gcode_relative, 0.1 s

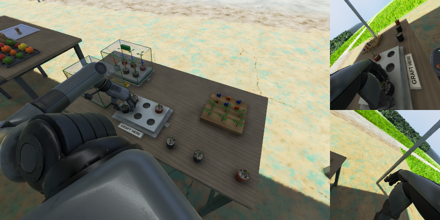R 514 -304 1319, 0 0 -100, 100 0 0, 96, tips 17 -13 122, 29 106 123, 6 107 125, -18 107 121. L 245 568 875, 0 0 -100, -79 61 0, 52, tips 16 -13 124, 27 -81 125, 6 -81 125, -13 -40 66. Base. Head 52 50. Camera 98 60 1445, 40 50 -77, 78 -62 0

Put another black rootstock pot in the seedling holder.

T2 G91 G1 X0.0 Y0.0 Z4.9
